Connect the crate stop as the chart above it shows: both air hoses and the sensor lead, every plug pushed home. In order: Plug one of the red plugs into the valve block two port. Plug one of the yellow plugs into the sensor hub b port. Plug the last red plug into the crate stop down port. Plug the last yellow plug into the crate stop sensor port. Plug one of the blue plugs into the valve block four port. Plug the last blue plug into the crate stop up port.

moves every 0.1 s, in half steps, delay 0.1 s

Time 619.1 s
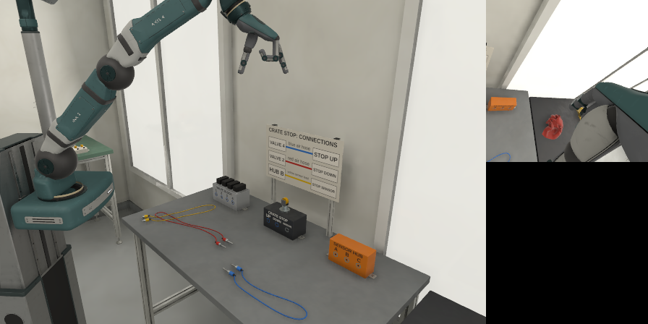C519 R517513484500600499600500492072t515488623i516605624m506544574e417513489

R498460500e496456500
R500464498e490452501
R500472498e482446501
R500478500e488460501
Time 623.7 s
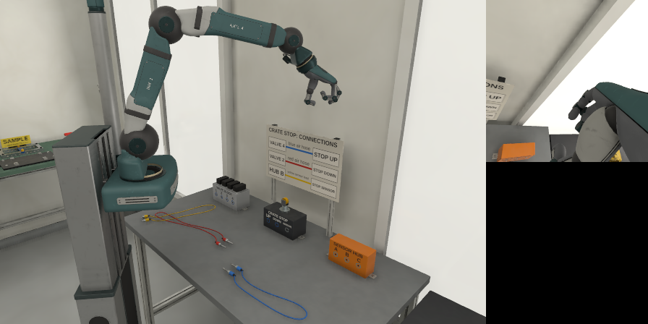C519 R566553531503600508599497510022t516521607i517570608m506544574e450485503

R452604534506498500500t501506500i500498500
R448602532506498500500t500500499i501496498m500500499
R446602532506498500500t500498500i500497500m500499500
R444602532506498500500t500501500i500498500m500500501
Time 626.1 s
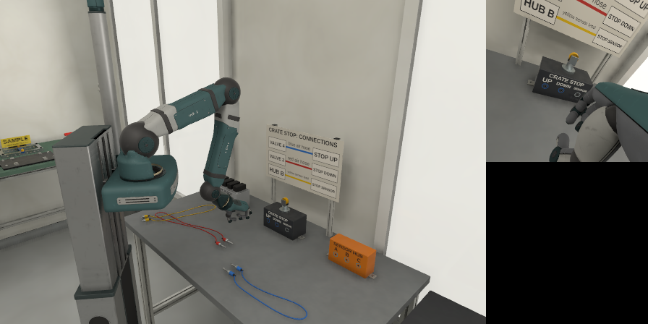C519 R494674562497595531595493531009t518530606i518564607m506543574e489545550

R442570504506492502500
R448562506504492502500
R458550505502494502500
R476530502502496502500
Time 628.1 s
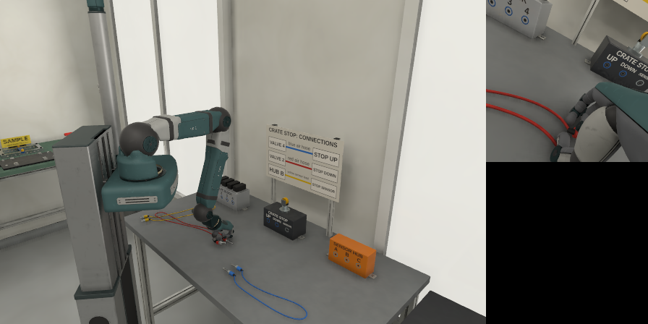C519 R478700573487597520584500554007t518531606i518563608m507543573e479566564

hold
Rt500504500i500495500m500500502
hold
Rt500504500i500495500m500500501
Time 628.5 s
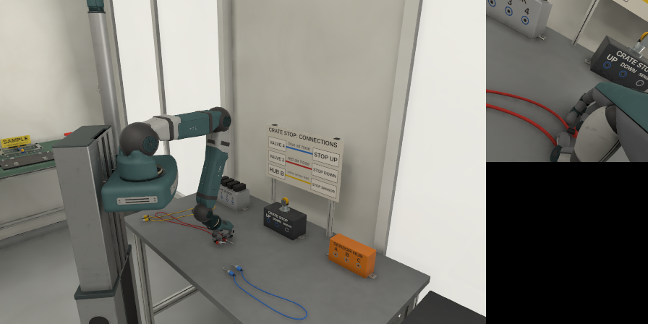C519 R478700573487597520584500554005t518532606i518561608m506543573e479565564

Ri501495500
Ri501495500
Rt500503500i501495500
Rt500497500i500495500
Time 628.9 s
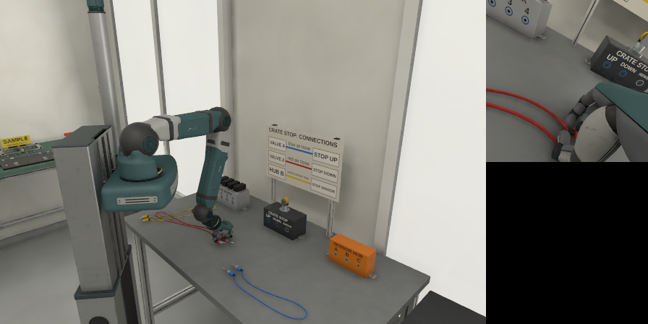C519 R478700573487597520584500554000t518535606i519556608m506543573e479565564

Rt500497500i500495499
Ri501495499
Ri501495499
Ri501495499
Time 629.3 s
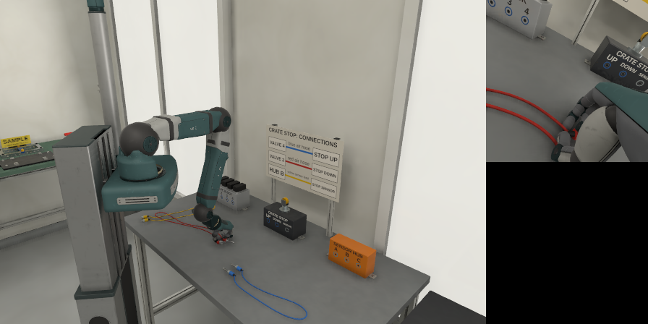C519 R478700573487597520584500554000t518533606i519553608m506543573e479566564

hold
Rt500503499i500497498
Rt501507497i501494496m500501498
Rt501511496i502492494m500500497
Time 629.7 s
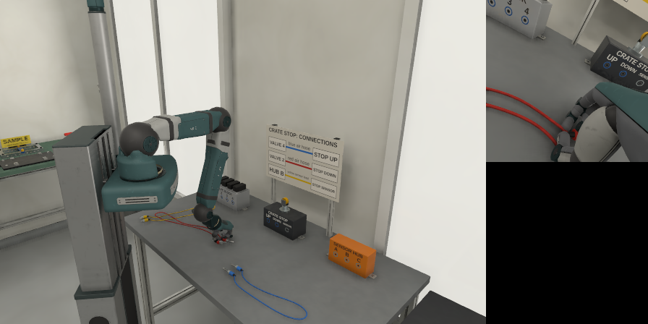C519 R478700573487597520584500554000t518533606i519550608m506543573e479566564

Ri502491494m500500497
R500498502500496498500t501510496m500500497
R501488508495484490500m500500497
R501478512491474483500t501509496m500500497
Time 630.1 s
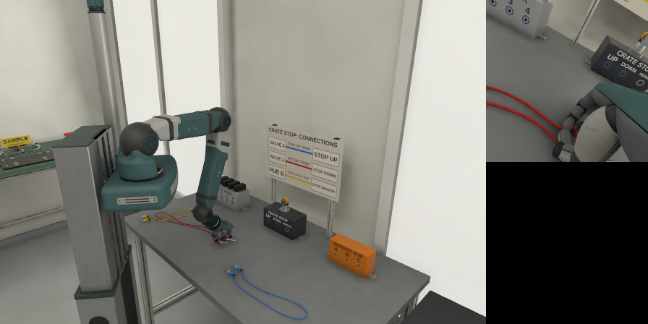C519 R478700573488597519583500556000t518536606i520549607m506544569e479565564

R501480512488468479500t500506498i501494497m500500497
R501488510488466479500t500504499i501496498m500500497
R501494510486466479500m500500497
R499496510486466477500t500505498i500495497m500501498
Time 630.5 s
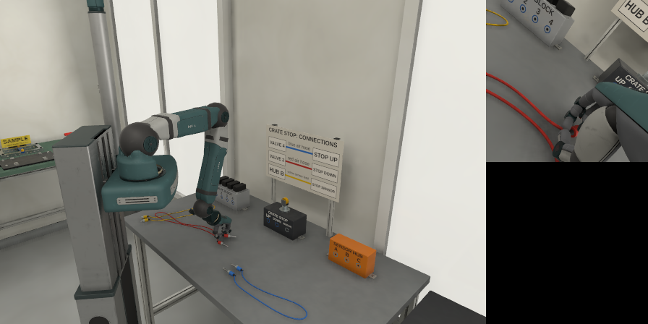C519 R479697575500600508567494574000t518535606i520550608m506544565e477561566

R499498512488466477500
R499498512488466477500m500501499
R499498510488466477500
R499498510488466477500
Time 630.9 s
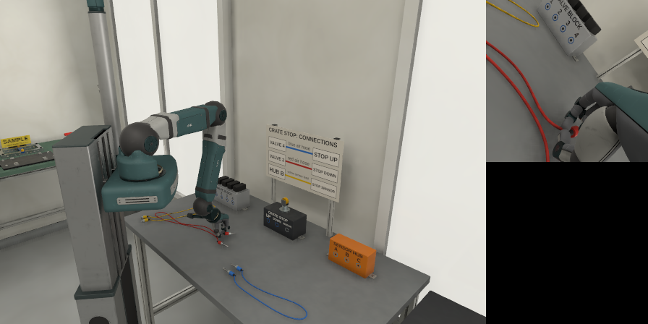C519 R480696577516599501544492590000t518536606i520550608m506545563e474560567

R499500510488466477500
R501502510488468477500
R501506510490470479500
R499510508490472479500
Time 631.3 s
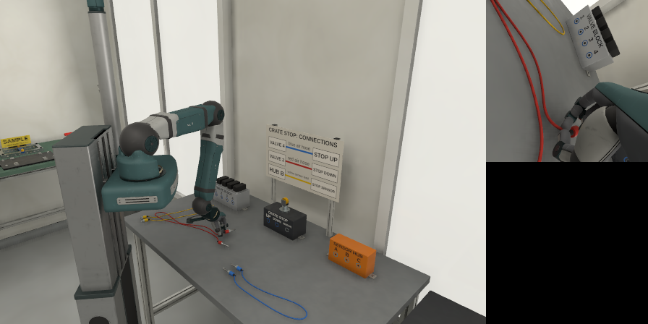C519 R480696579533594498520496598000t518536606i520550608m506545563e472561569

R498518506493476480500
R498520504493482486500
R500512502495490492500
hold
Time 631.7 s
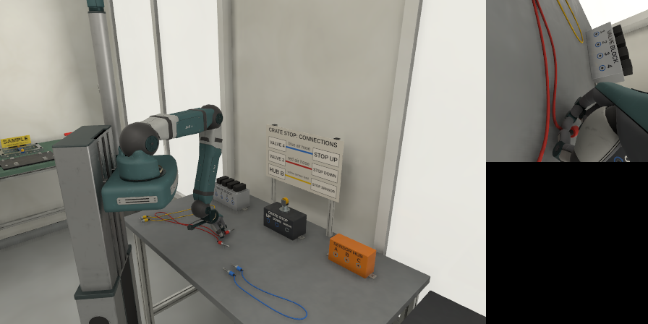C519 R481699581545589499503500600000t518535606i520549608m506545563e471565570

Rt500506497i500494496
Rt501507497i501493496
R498504498t500508496i500492495
Rt500509496
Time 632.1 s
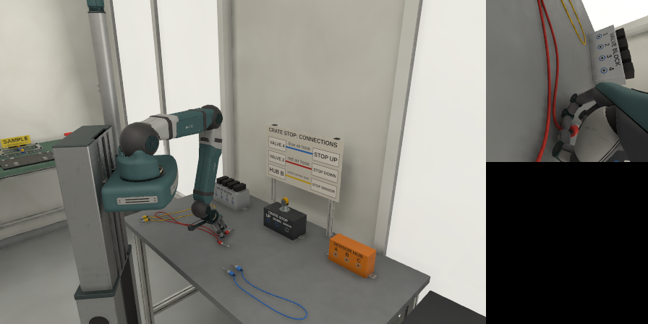C519 R481699581545589499502500600000t518535606i521549607m506545563e471565570

Rt500506497i500498497m500499502
Rt500499500i499508500m500498504
Rt500493501i498516500m500499507
Ri498516501
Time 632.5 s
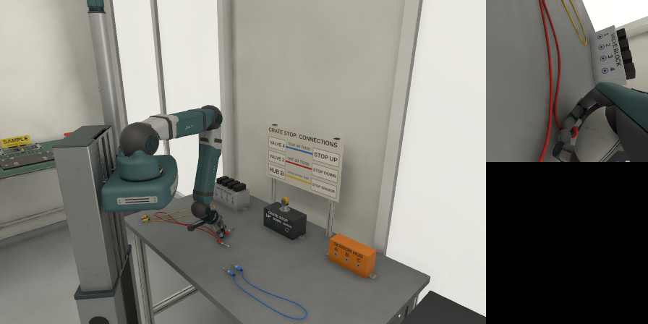C519 R481700581545589499502500600000t518536606i519553607m506543566e471565570

Rt500491502i498514501
Rt500493502i499509501m500500505
Rt500495500i499506500
Rt500496500
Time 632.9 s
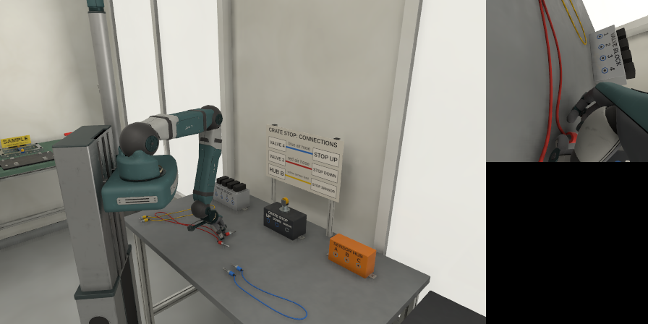C519 R481699581545589499503500600015t517527607i517570608m506543572e471565570

R510498499500502500500t500502499i500499499
R522494498500506500500t500507498i501493498m500500498
R526498498500506500500t501511497i502490497m500500497
R524506500500506500500t501509497i502491497m500500497
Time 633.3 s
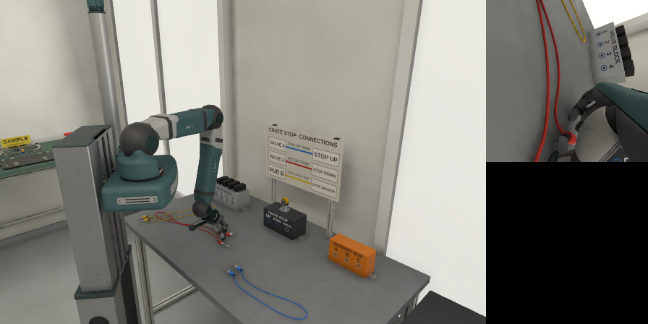C519 R483699581545589497505500600011t517529605i517567606m506543573e473564569

R516506501t500496501i500502502m500500502
Rt499496501i499501502m500500501
R502500498t499495502i499502502m500500498
Rt500497501i499503502m500500502
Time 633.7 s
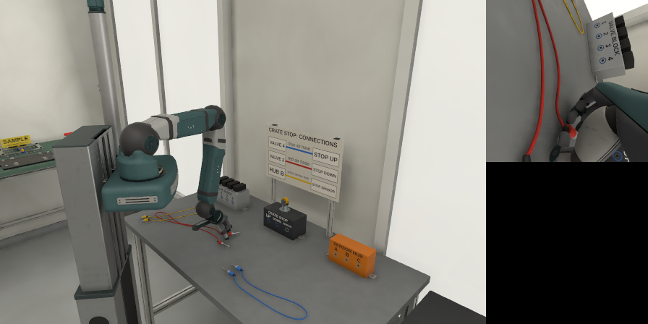C519 R486700581545589496507500600009t517530605i518564606m506543573e474564568

Rm500500502
Ri499504502
hold
Rm500500501
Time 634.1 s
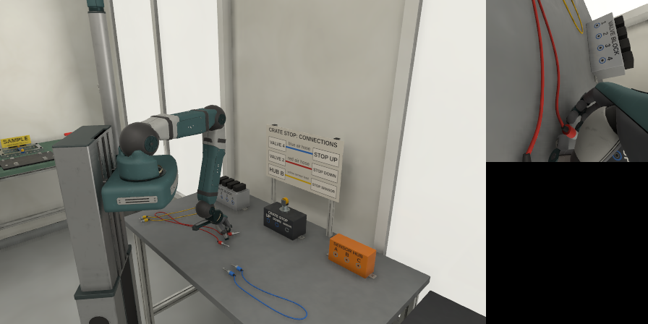C519 R486700580545589496507500600012t517528606i517566607m506543574e474564568

R502500500i499503502
R504494500
R506492502500502500500
R510500501i500500499
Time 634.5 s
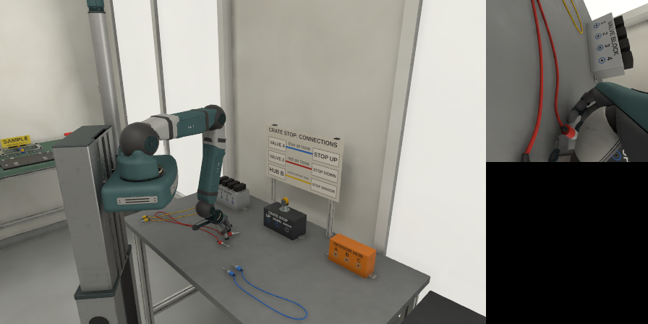C519 R487699581545589496507500600013t518528606i517568609m506543574e474563568

R512508501500502500500i501498499
hold
R504502500i500499500
hold
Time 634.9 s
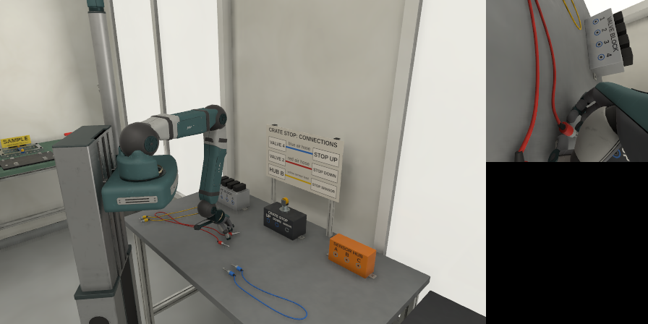C519 R488699581545589496509500600013t518527606i518567607m506543574e475564567

hold
hold
Rt500504500i500495500
hold
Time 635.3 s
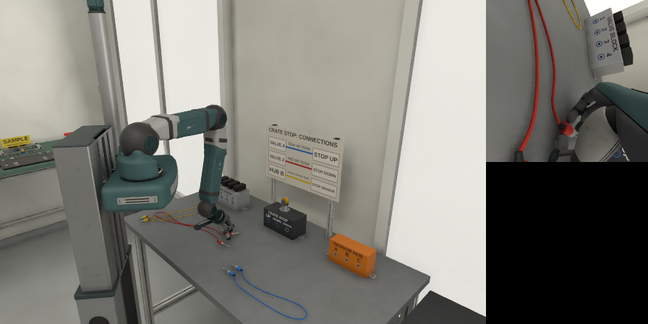C519 R488700581545589496509500600013t518527606i517567607m506543574e475564567

Rt500504500
Ri501496500
Rt500502500i501496500
Rt500502500i501496500
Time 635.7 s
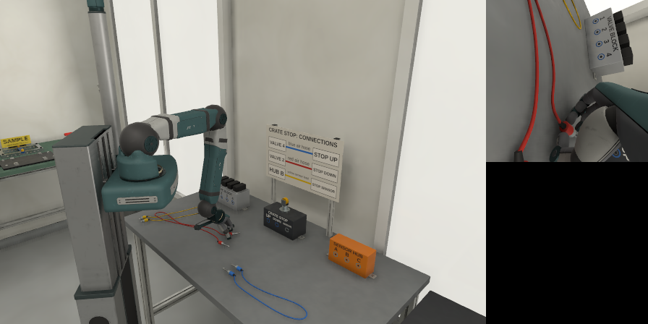C519 R488700581545589496509500600006t518532606i518562607m506543574e475564567

Rt500499500i499500500
Rt500502498i500498498m500500498
Rt501506497i501494497m500500497
Rt501507497m500500497
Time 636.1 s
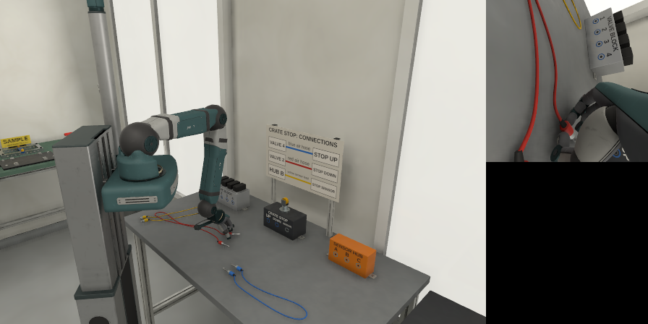C519 R488700581545589496509500600004t517532606i518560606m506543573e475564567

R500494500t501504499i501495499m500500497
R500476500t500503500m500500497
R500454500t500501500i501497499m500500497
R500432500i500497498m500500497
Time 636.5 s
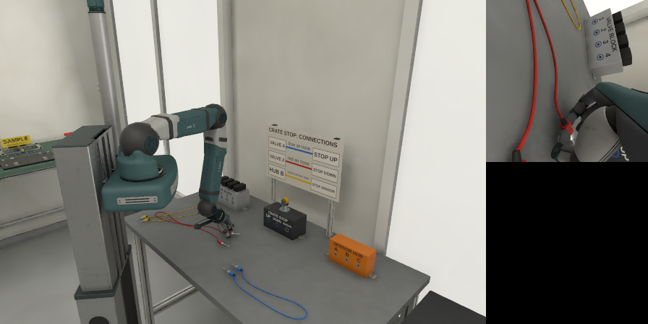C519 R488698581545589496509500600002t518534605i519559607m506543570e475562567

R500430500t500502499m500500497
R500460498t500504499i501495498m500500497
R502488498t500505498i501494497m500500497
Rt500503499i501495498m500500497
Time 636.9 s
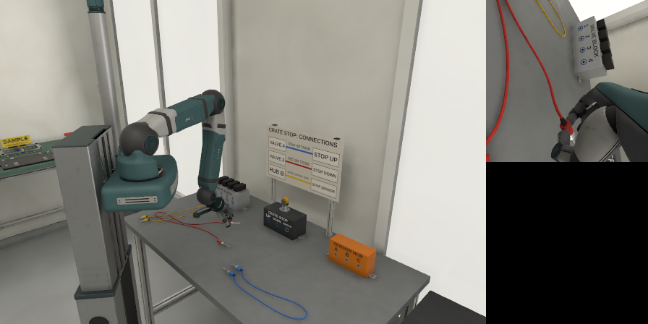C519 R488685581545589496509500600003t518534606i519559608m506543566e474549566

Rm500501498
R500500500
Rm500501499
hold
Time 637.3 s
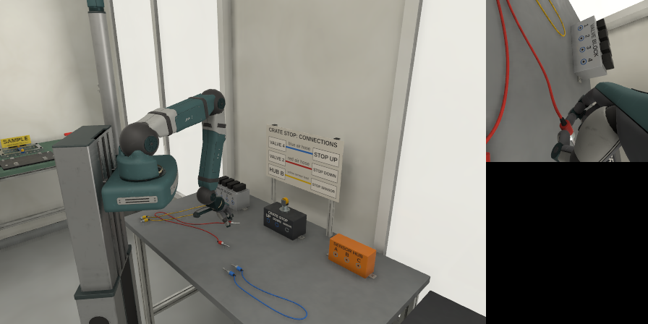C519 R488685581545589496509500600003t518534606i519559608m506544563e474549566

hold
R486484523498490498500
R472468550494480496500
R457460575490470497500
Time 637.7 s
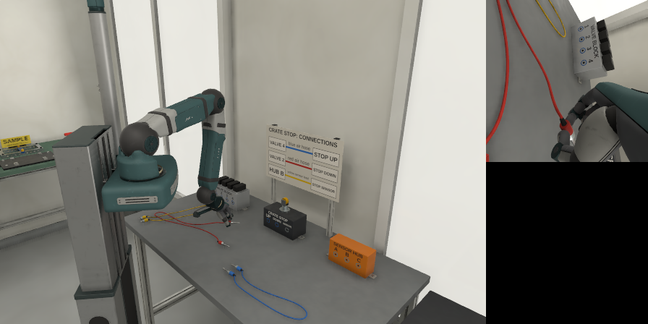C519 R487684583546589496506501600003t518534606i519559608m506545563e473548566

R448460590488464495500
R443468596488462495500
R439476601488462495500t500504499i501494497
R437488601488464495500t500505498i501493496
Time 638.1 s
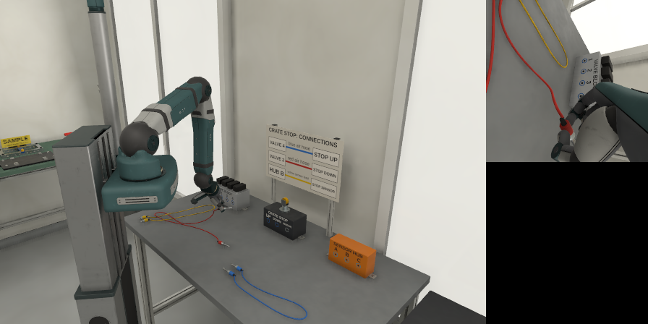C519 R477676603550587501478511597003t518534606i519559608m506545563e456536571

R437498603489466493500t500506498i501492496
R437512603489466493500t500507497
R437526601489468493500t500508497i502491495
R443542594489472493500
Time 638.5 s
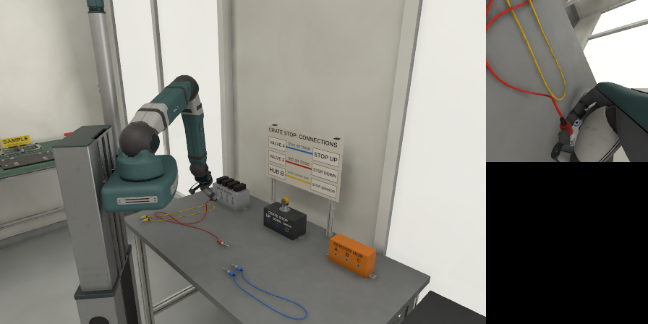C519 R465676626554584507455522587003t518534606i518558608m506545563e445541577

R454554588492476495500t500508497i502490495
R478554580494482494500i502490494
R501548572494486494500
R520534557496492494500
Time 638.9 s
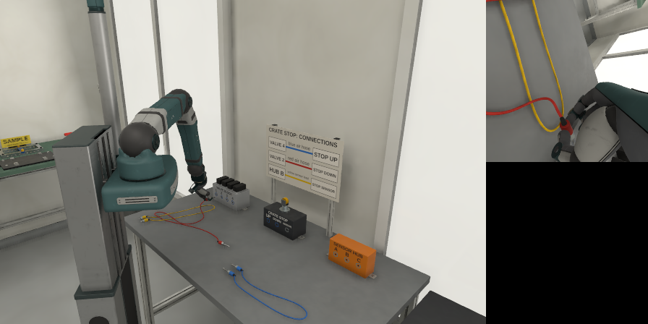C519 R459687645556582510443530576002t518534606i519558608m506545563e441557581

R527520540498498496500
R518508521
hold
Rt500507498i501491495
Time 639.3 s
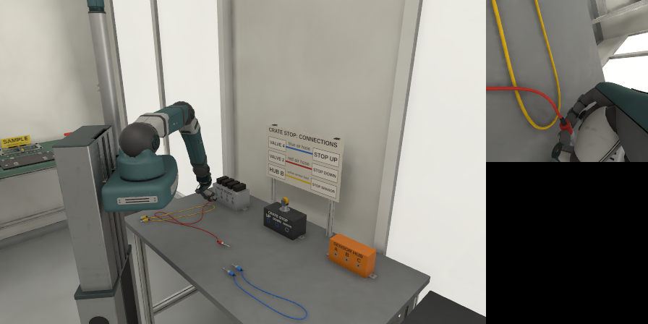C519 R463691652558581509442533574002t518534606i519558608m506545563e442563581

Rt500504499i500494496
Rt500503500i500495497
hold
Rt500503499
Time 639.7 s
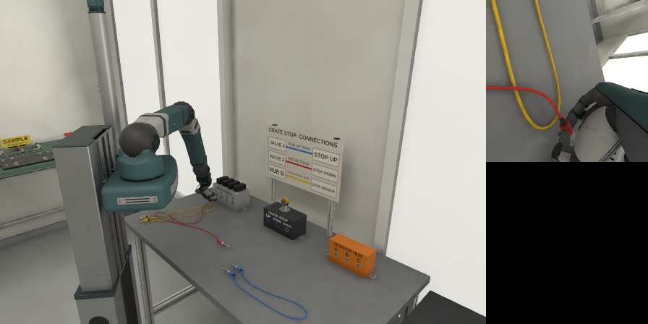C519 R463691652558581509442533575003t518534607i518559608m506545563e442563581

R504500502502500500500
R509498507504500498500
R511498509506500498500
R513500509
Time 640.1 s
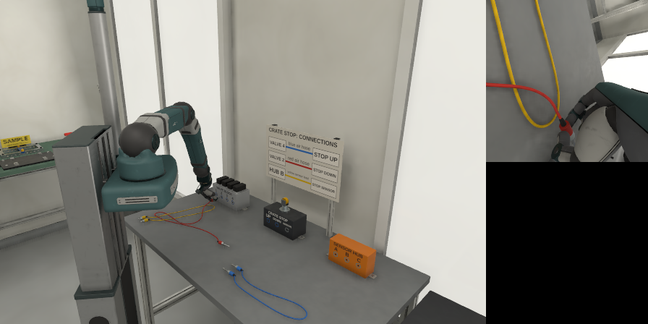C519 R464691653558581511442532575003t518533607i518558608m506545563e443563581

R511500509
R511500509500500498500
R509500507
hold
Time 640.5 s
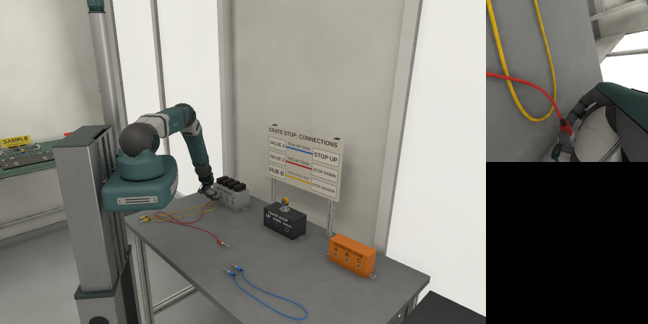C519 R467691655559580512442532575003t518533607i518558608m506545563e444565581

R500498500500500500500
hold
hold
hold
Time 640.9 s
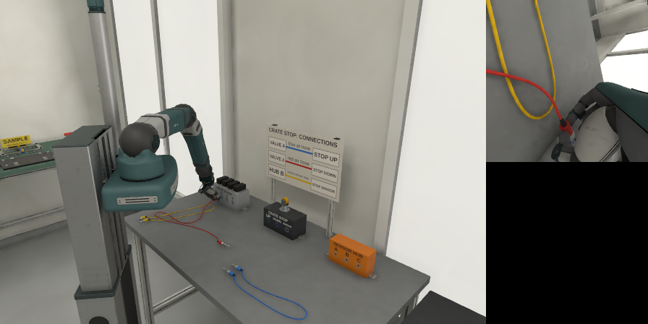C519 R467691655559580512442532575003t518533607i518558608m506545563e444565581

hold
R502500502502502500500t500505498i501494496
R502500504502504502500t501508497i502491494m500500501
hold
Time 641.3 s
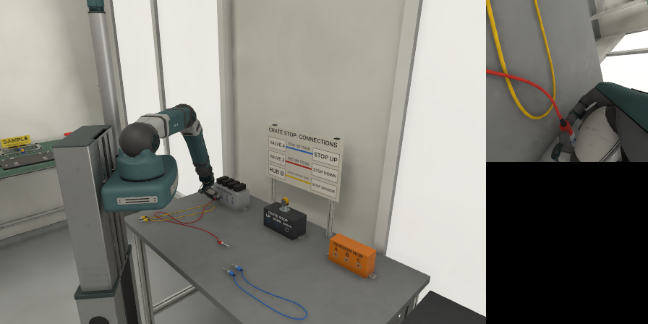C519 R467691655559580512443531576003t518533606i518558608m506545563e444565581

R502500502t501509497i502490494
R504500502m500500499
R504498504t500508497
R506498506t500509496
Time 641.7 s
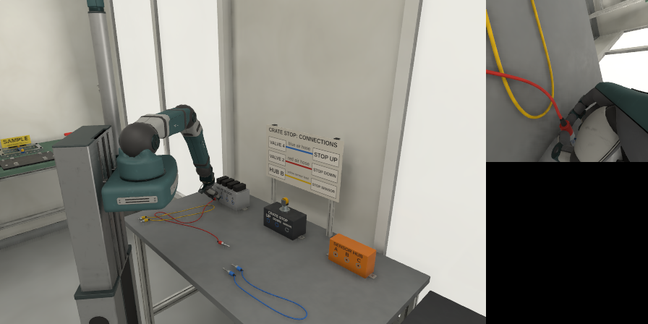C519 R467691656559580511443531577003t518534606i518558608m506545563e444566581

R509498507t501511495i503488492
R511498509t501513494i503486491
R513498511t501514493i502485490
R511498511500500498500t501516492i499485490
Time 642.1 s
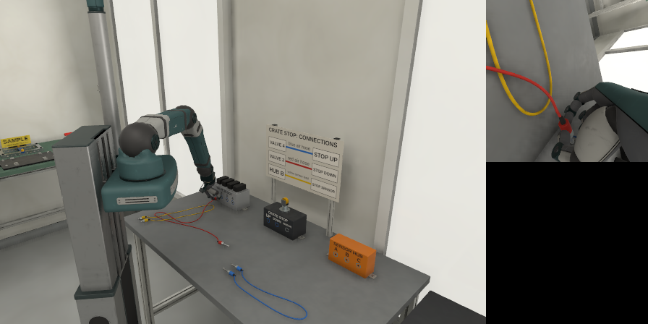C519 R469691657559580511444531577002t518534606i521557607m506545562e445567581

R513498513t503518491i502482488
R515494515
R517494519
R518494521
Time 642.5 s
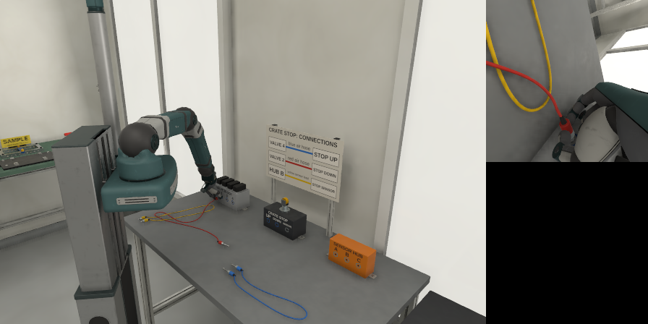C519 R470691658559580511443532576002t518535606i520558608m506545562e445569581

R517494519t501518490i502483489
R513494517
hold
R509492511
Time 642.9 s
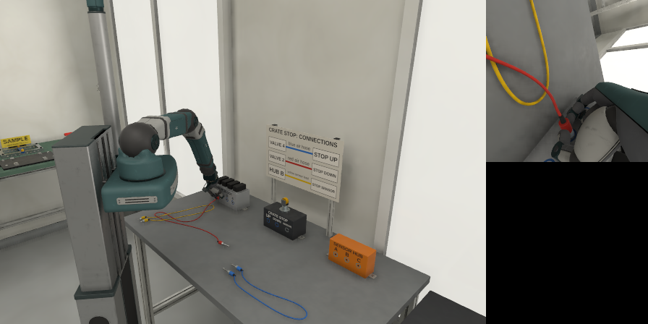C519 R472691660560580511444532576001t519535605i520558608m506545562e446570581

R509494511
R504496506
R502496500
R500498500
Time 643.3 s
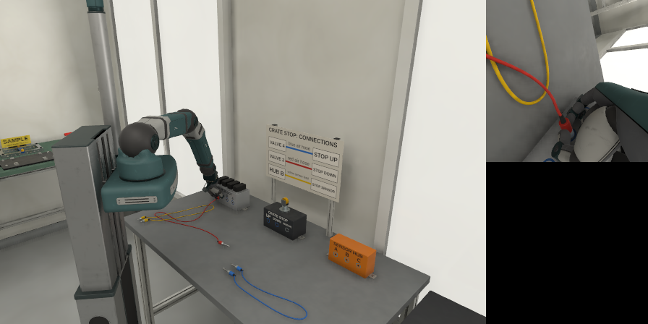C519 R472691660560579511444532576001t518535605i520558608m506545562e446569581

hold
hold
hold
hold
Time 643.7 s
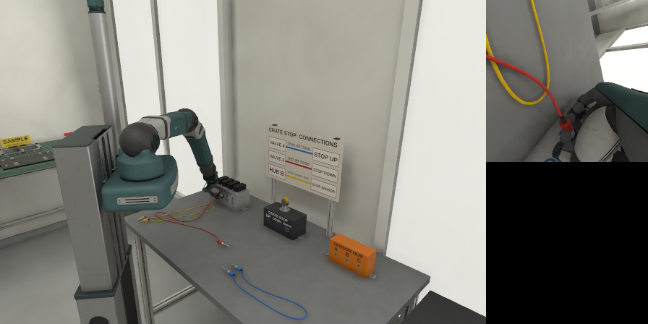C519 R472691660560580511444531576001t518535605i519558608m506545562e446569581

hold
hold
hold
hold
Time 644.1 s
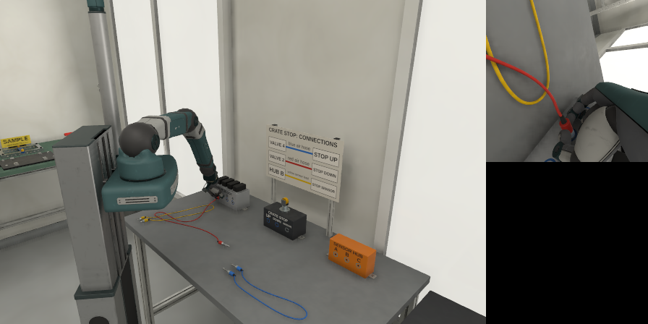C519 R472691660560580511444531576001t518535605i519558608m506545562e446569581

Rt502512494i502488492
R498498500t500503499i500497499
R498498498t500499500i499502500
R494500494498498500500t499496501i495504500
R485500485t500496500i499504500
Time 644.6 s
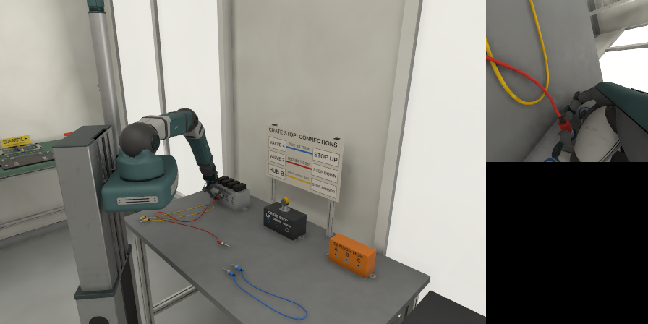C519 R471691659560580511444531576003t518534606i521560609m506545562e445569581

R474500476500496500500
R481498481t500500499i499503500m500500502
Rt500501500i498501499m500499506
Rt500500501
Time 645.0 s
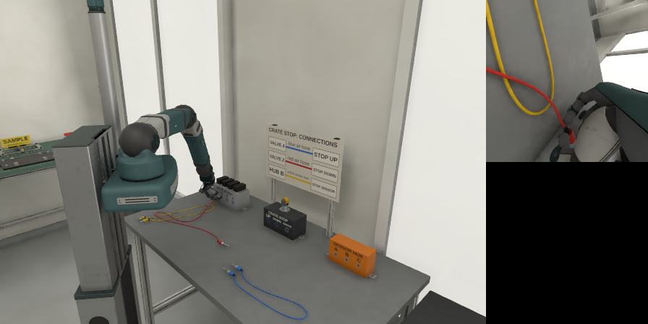C519 R467691656559579512442532575008t517531605i520563609m506544563e444566581

Rm500500506
Ri499500500m500500506
Rm500500505
hold
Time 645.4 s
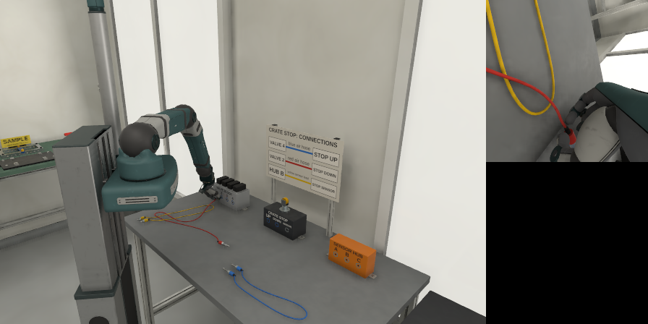C519 R468691656559580512442532575008t517531606i518563608m506544572e444566581

Rm500500502
hold
hold
Rt500504500i500496500
